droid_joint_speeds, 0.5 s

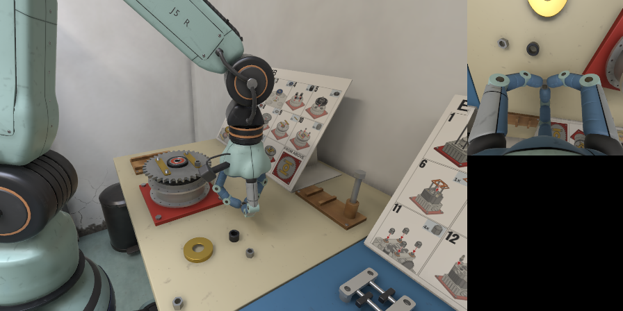R joints 24 -5 125 6 49 -100, 304 -131 38, 0 0 -100, 31 95 0, 9, tips 0 -13 132, 10 6 132, -11 6 132. Torso joints 126. Base. Camera 66 -462 345, 49 76 -42, 84 -54 1

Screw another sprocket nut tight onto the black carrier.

[-0.30, -0.46, 0.03, -0.09, 0.42, -1.40, 1.00, 0.000, 0.000, 0.000, 0.000, 0.000, 0.000, 0.000, 0.000, 0.000, 0.000, 0.000, 0.000, 0.000]
